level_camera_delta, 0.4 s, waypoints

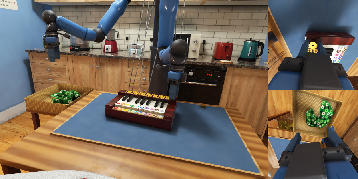R -466 174 1002, 0 100 0, -15 0 99, 94. L 199 292 753, 1 100 0, -49 1 -87, 35. Base. Camera 401, 1 33 94, 100 -3 0

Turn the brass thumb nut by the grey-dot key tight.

R500500500 L500500501499394500500 B500500500
